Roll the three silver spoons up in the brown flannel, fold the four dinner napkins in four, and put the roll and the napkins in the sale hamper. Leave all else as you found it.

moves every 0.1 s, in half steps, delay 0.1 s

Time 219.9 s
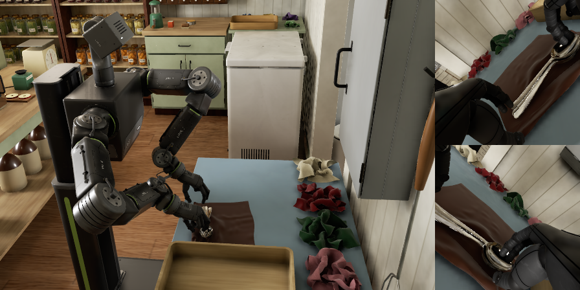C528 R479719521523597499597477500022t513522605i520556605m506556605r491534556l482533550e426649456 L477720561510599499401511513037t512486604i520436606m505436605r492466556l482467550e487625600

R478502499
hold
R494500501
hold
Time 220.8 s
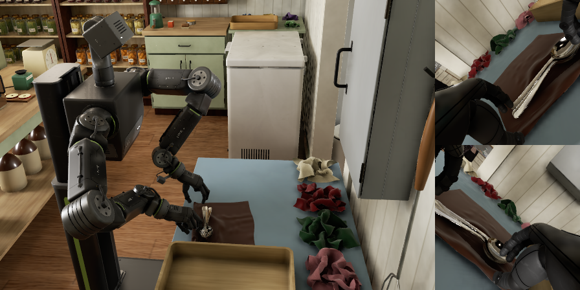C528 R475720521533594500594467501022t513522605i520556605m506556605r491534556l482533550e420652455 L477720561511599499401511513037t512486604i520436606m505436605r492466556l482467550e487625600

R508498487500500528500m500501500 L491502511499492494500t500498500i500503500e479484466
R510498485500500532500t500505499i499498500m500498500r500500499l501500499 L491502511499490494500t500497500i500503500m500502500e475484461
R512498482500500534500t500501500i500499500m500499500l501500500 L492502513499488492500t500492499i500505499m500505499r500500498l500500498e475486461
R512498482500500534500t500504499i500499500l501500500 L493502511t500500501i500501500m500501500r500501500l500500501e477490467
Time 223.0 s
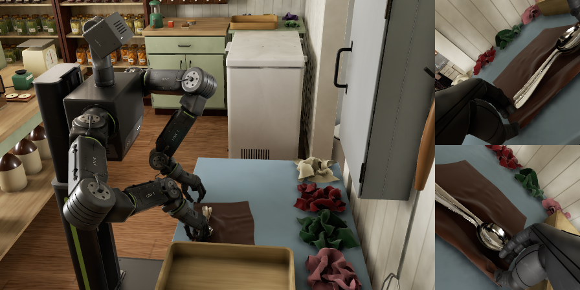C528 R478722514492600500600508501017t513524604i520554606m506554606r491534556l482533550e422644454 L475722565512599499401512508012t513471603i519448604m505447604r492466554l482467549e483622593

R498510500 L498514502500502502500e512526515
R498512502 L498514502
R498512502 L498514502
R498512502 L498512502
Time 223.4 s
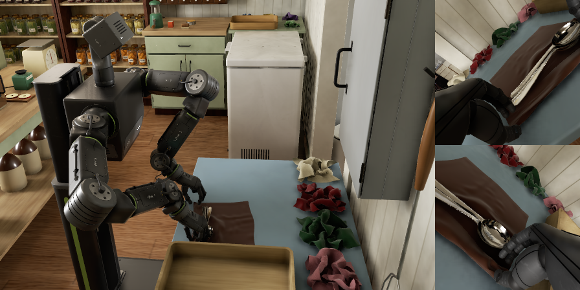C528 R478723513492600500600508501016t513524604i520553606m506554606r491534556l482533550e423644455 L475724565510599499401510509019t513476604i520445606m505445605r492466556l482467550e485626596

R498510502 L498510502
hold
hold
hold
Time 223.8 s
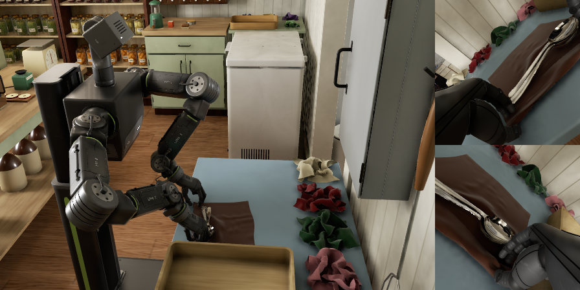C528 R478725514491600500600509501016t513524604i520553606m506554606r491534556l482533550e424645455 L475726565510599499401510509019t513476604i520445606m505445605r492466556l482467550e485628596

hold
Ri500498499m500499499 Lt500498500i500502500m500501500
Rt500505499i500496499m500496499r500500499l500500499 L500500502t500493499i500505499m500504499r500500499l500500499
Rt500501501i500498500m500497500r501500500l501500500 Lt501486496i499508498m500507498r500500497l500500498
Rt500502500i500499500m500499500r501500500l501500500 L502500502t502477491i498512496m499511495l501500498
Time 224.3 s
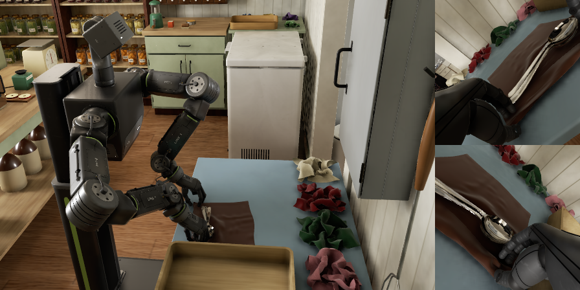C528 R478725514491600500600509501014t513525604i520552605m506553605r491534556l482533550e424645455 L475726565510599499401510509015t513474604i520447605m505446605r492466555l482467550e485628596

Rt501512496i499494498m499494497r500500498l500500499 Lt502483493i499509497m499509496l501500498
Rt500501500i500499500m500499500r499500500l499500500 Lt499506502i501497501m500499501r500500502l500500501
Rt501508498i500496499m500496499r499500499l500500499 Lt499501501i500501500m500500501r500500501l500500501
Rt501509497i500496499m500496499r500500497l501500498 Lt500495499i500504499m500503500r500499498l500499499
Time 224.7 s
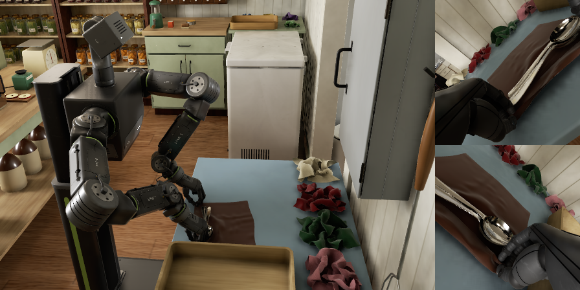C528 R478725514491600500600509501002t513533602i519547604m505548603r492534554l482533549e424645455 L475726565510599499401510509000t514464601i519452604m505453603r492466553l483467548e485628596

Rt502517493i499491497m499492496r500500497 Lt501488496i499507498m500507498r500500498l501500498
Rt501512495l501500498 Lm500506498r500500498l501500498
Rt502514494i498491497m500493497r500500498l500500498 Lt502485493i498509497m500508496r500500498l500500498
Rr500500498
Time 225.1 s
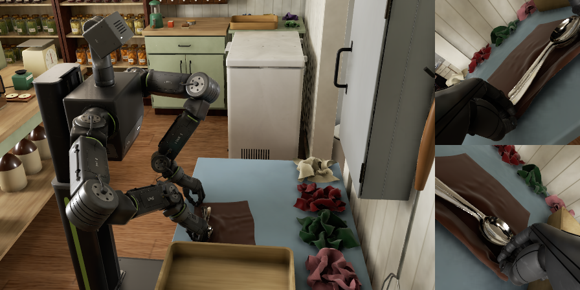C528 R478725514491600500600509501000t514540600i520545604m504543602r492534552l483533547e424645455 L475726565510599499401510509000t513464602i519453604m505454604r492466552l483467547e485628596

Rt502515492i498490495m500493497r500500498l500500498 L500500502t503480490i498512495m499510495r500500498l500500498
Rt502516491i498488494m499492496r500500498 Lt503479489r500500498l500499498
Rm499492496r500501498l500501498 Lt503478489i498513495m499510495r500500498
Ri496489495 Lm499510495r500499498
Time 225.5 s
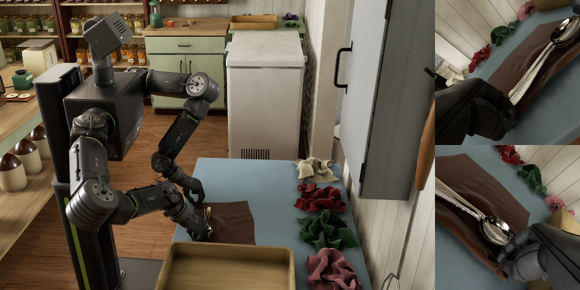C528 R478725514491600500600509501000t514541600i521544604m505541602r492533550l482533545e424645455 L475726565510599499401510509000t513464602i519454604m505455603r492466550l482467545e485628596

Rt502516491i495490496m498492496 Lm499511494l500499499
Rm498493497r500501499l500501499 Lt503478488i498514494
Rt501517491i497486494 Lr499499499l500499499
Rr500501499 Lm503508496
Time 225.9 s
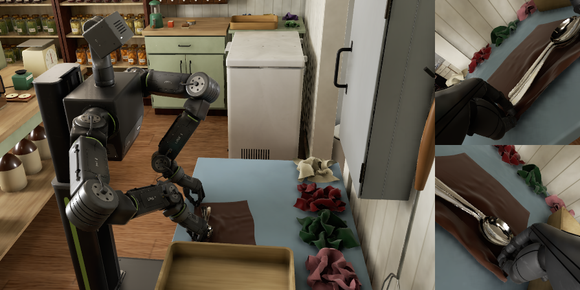C528 R478725514491600500600509501000t515541601i519546605m506540602r492534548l482534544e424645455 L475726565510599499401510509000t513463602i519453605m502457603r492465548l482465543e485628596

Rm498493496
Rt502518490i500485493r500501499 L498500500r500499499
Lt502478488m499509495
Li497515493
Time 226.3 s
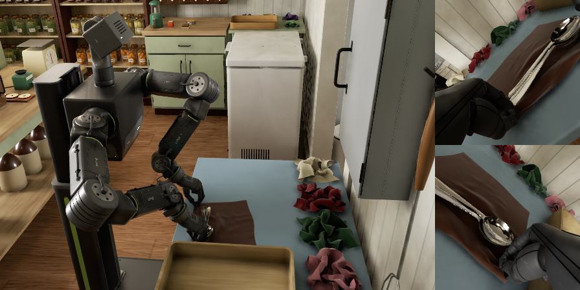C528 R478725514491600500600509501000t514541601i515546605m505539602r492535547l482535543e424645455 L475726565510599499401510509000t515463602i520453605m506457603r491464547l482465543e485628596

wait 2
R500496502499500496500 L498496502
R500492500499500494500 L500492502
R500488500499500490500 L500486502
R500484502500500488500 L502482502500498500500
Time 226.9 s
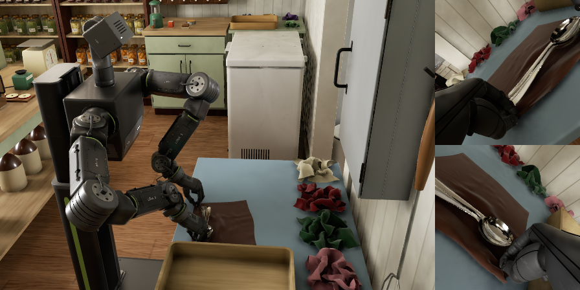C528 R478725513493600500600507501000t513541601i514546605m505539602r492536547l482535543e423645455 L475726565510599499401510509000t516463602i521453605m507457603r491464547l482465543e485628596

R500480502500500486500 L502478502
R500478502500500484500 L504478503
R500482502500502486500 L503480504500498500500
hold
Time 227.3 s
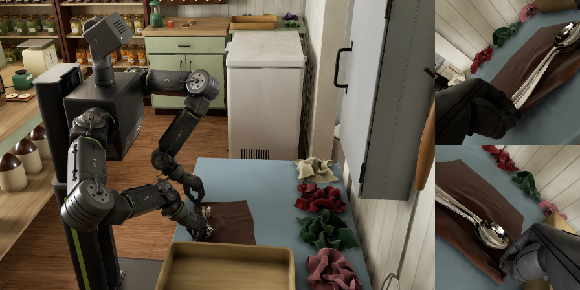C528 R479723513499600500600501501000t513541601i514546605m505539602r492536547l482535543e421645454 L476723565510599499401510508000t516463602i521453605m507457603r491464547l482465543e486625598

R498494502499500494500
hold
Rt502513493i503488495m500496498r499501499l500501499
Rt501504498i504493498m500500501r499501498l500501498
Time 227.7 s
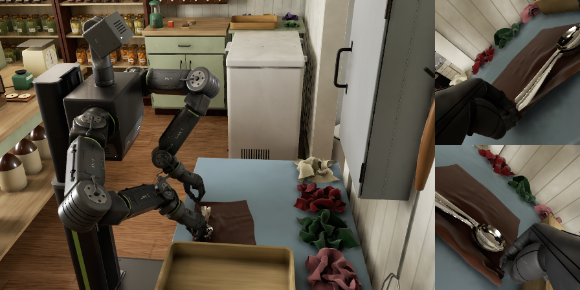C528 R479721513504600500600496500000t513541601i514546605m505539602r492536547l482535543e420645454 L476721565510599499401510508000t516463602i521453605m507457603r491464547l482465543e486624598

Rt499495501i504498500m500504503
Rt499493501i501500500m500505502r500500499
R496498503500500498500t499493502i500501501m500505502r500500502l501499503
R494498501499500496500t498490502i500505501m500508502r500498507l501498506
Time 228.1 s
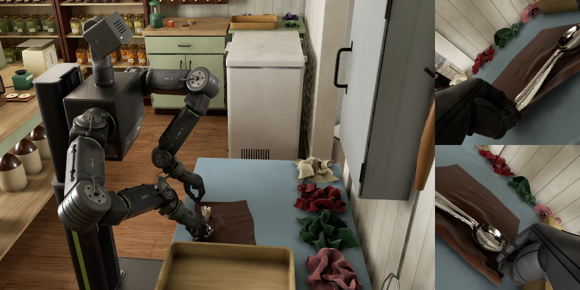C528 R479721513504600500600496501000t514538601i520545605m505541604r491537545l481536541e420645454 L476721565510599499401510508000t516463602i521453605m507457603r491464547l482465543e486624598

R492500501t499491502i500506500m500508501r500498506
R490500501499500494500t499493501i500506499m500507500r500498507l501498506
R490500501499500494500t500495501i500505500m500505500l500499503
R488500502501500494500t500496500i500504500m500504500r500499503
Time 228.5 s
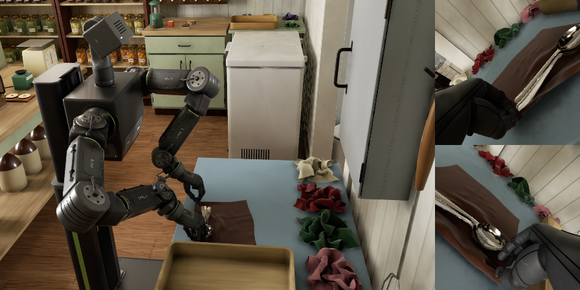C528 R478721513506600500600494501010t512528604i520551606m505550605r491534552l482533547e419645454 L476721565510599499401510508000t516463602i521453605m507457603r491464547l482465543e486624598

R490500501501500494500t500496500i500503500m500504500l500500501
R490502501501500494500t500496501i500504500m500504500r500500501
Rm500504500
R494504501499500496500
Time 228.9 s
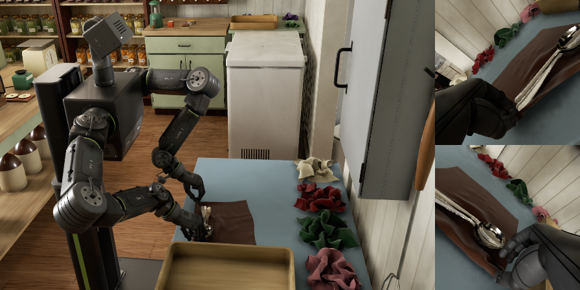C528 R477722513509600500600491501020t512523604i520555606m505555605r491533555l482533550e417646454 L476721565510599499401510508000t516463602i521453605m507457603r491464547l482465543e486624598

R496506503
R496510503
R498514502
R498518502
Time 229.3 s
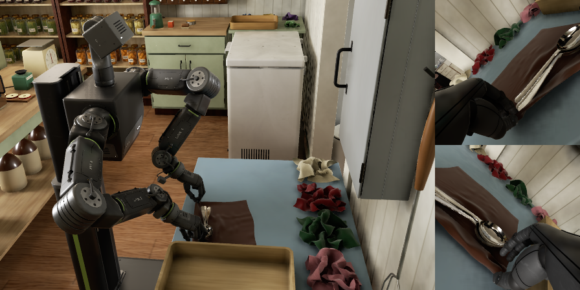C528 R476723513511599500599489501024t512521605i520557606m505558605r491534556l482533550e417646454 L476721565510599499401510508000t516463602i521453605m507457603r491464547l482465543e486624598

R498518502
R498514502
R498508502
hold
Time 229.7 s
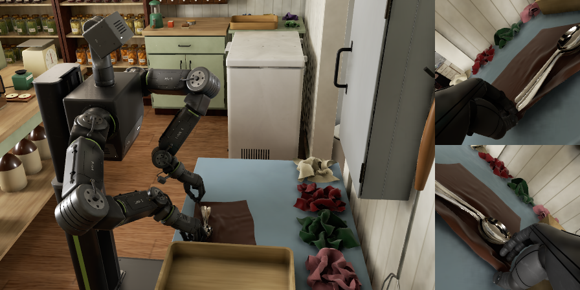C528 R476725513511599500599489501024t512521605i520557606m505558605r491534556l482533550e418648454 L476721565510599499401510508000t516463602i521453605m507457603r491464547l482465543e486624598

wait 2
Rt501502499i500498499m500498500
R500500502
Rt500503500i500497500m500496500
R500500502t500506499i500498500m500498499
R500500502t500499500i500500501m500499500
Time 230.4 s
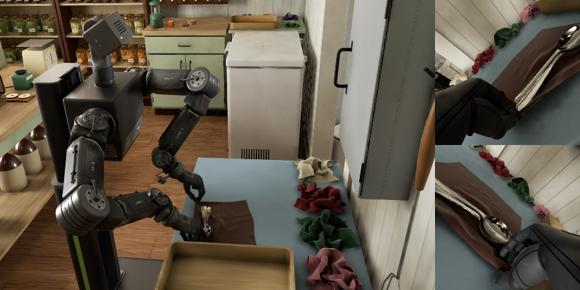C528 R476726513511599500599489501019t513523604i520555605m505556605r491534556l482533550e418648454 L476721565510599499401510508000t516463602i521453605m507457603r491464547l482465543e486624598

Rt500504499i500498499m500498499
Rt501511497i499494498m500494498r500500498l500501498
Rt502516495i499491497m500492497l501500498
Rt502520492i499490497m500490496r500500497l501500498
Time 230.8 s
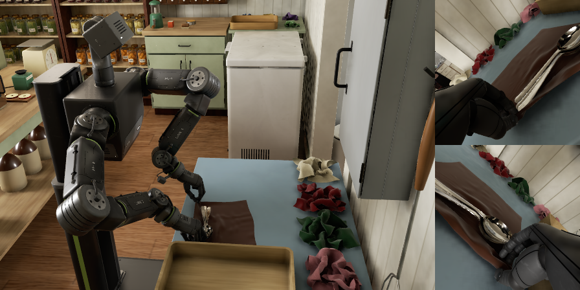C528 R477726513511599500599489501011t513528603i520552605m505553604r491534555l482533549e418648454 L476721565510599499401510508000t516463602i521453605m507457603r491464547l482465543e486624598

Rt502518491i499490496m500490496l501500498
Ri498490497r500500498
R500500500t502515493m499492497r500500498l500500498
Rt502516492i498489496m499491496r500500498l500500498
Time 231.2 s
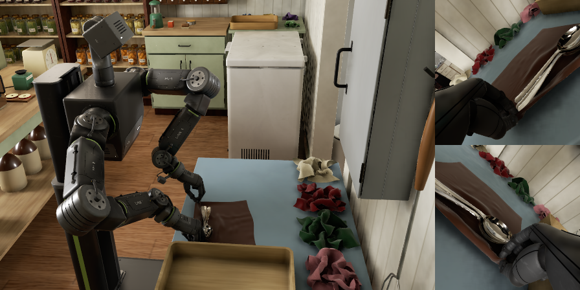C528 R477726513511599500599489501000t514538600i520548604m506547602r492534552l482533547e418648454 L476721565510599499401510508000t516463602i521453605m507457603r491464547l482465543e486624598

Rt502517491i498488495m499491496r500500498
Rt502518491m499490496r500500498l500501498
Rr500501498
Rr500501498
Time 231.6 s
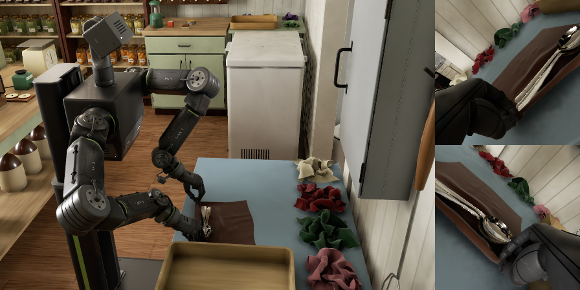C528 R477726513511599500599489501000t513538601i518548604m504545603r492534550l482534544e418648454 L476721565510599499401510508000t516463602i521453605m507457603r491464547l482465543e486624598

Ri499487495m501490495l500501499
Rt503518490r500501499
Rt503519490r500501499
Ri498486495
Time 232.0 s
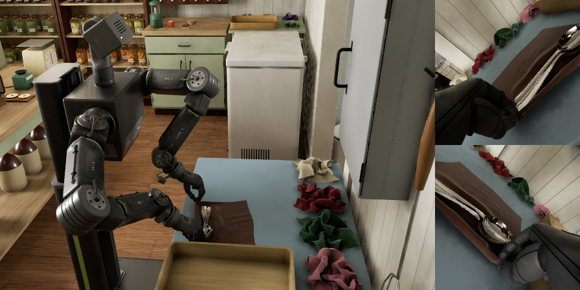C528 R477726513511599500599489501000t514538601i519547604m506545604r492535548l482535543e418648454 L476721565510599499401510508000t516463602i521453605m507457603r491464547l482465543e486624598

Rr500501499
Rt502520489m498489494
Rt501521489
Rt501521489i496487494m497488494
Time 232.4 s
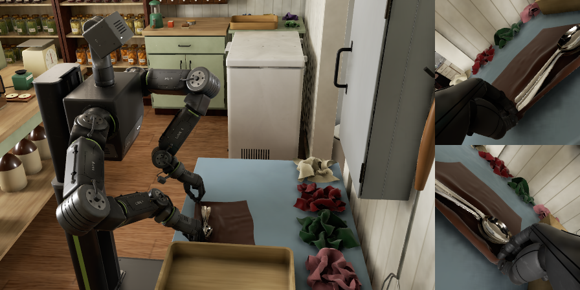C528 R477726513511599500599489501000t515538602i521546605m508545604r492536547l482535543e418648454 L476721565510599499401510508000t516463602i521453605m507457603r491464547l482465543e486624598

R498498502 L498496502
R500494502i496486494 L500494502
R500488502500500498500 L500492502
R502484502499500496500m502492495 L502490502
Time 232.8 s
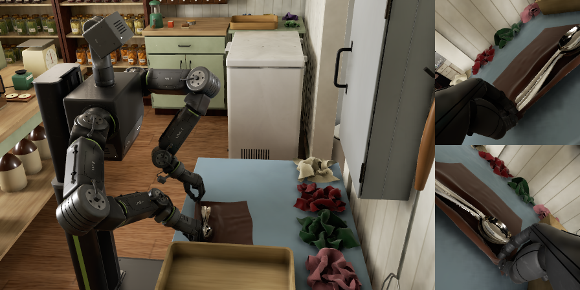C528 R477726513511599500599489501000t514540602i521546605m502540602r492536547l482535543e418648454 L476721565510599499401510508000t516463602i521453605m507457603r491464547l482465543e486624599

R504480501 L502488502500498500500
R504478501499500496500t501519489m501495497 L502484502
R504476503499500494500i494485493 L502484502
R504476503 L502482502
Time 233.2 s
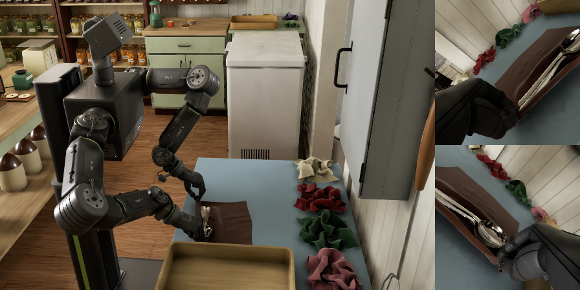C528 R478723513512599500599488500000t516541601i522547606m504539601r492536547l482535543e417647454 L477719565510599500401510507000t516463602i521453605m507457603r491464547l482465543e486623599

R504476503499500494500i496484493 L502484502
R504476501i500481492 L502484502498498500500
R504478499499500496500 L502486502
R502480500499500496500 L502486500
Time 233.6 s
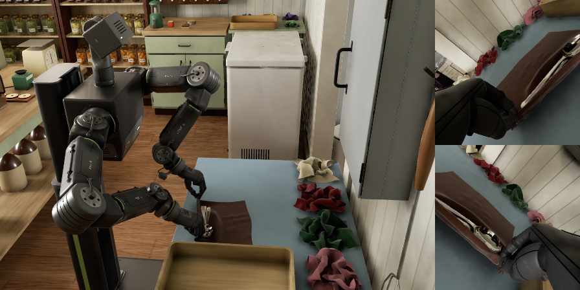C528 R479720513515599500599485501000t515542601i520549606m504538601r492536547l482535543e416646454 L477717565510599499401510507000t516463602i521453605m507457603r491464547l482465543e486621600

R502482502499500496500i495483492 L502488502
R502486502i494484493 L500490502
Rt501517490 L500492502
R500494502500500498500
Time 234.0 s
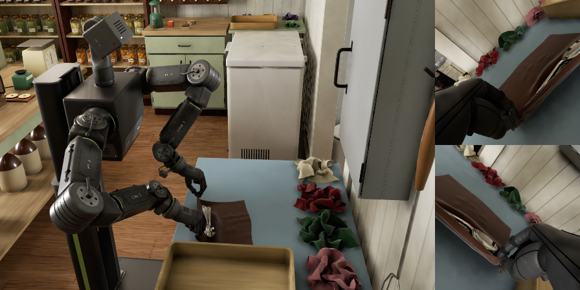C528 R479717513517599500599483501000t514543600i519548606m504537601r492536547l482535543e415646453 L478715565510599499401510506000t516463602i521453605m507457603r491464547l482465543e486619602

Ri499481492
hold
hold
hold
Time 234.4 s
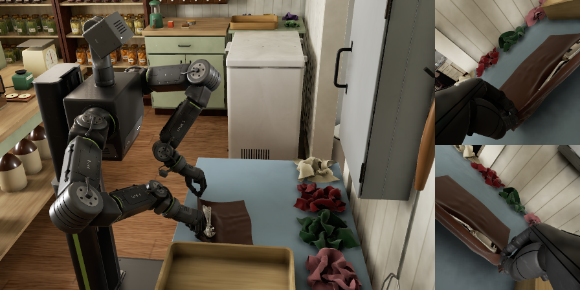C528 R479717513517598500598483501000t516544600i519550607m504536600r492536547l482535543e415645453 L478715565510599499401510506000t516463602i521453605m507457603r491464547l482465543e486619602

hold
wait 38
L498494502
L500488502500498498500
R500498502500500498500 L500482502
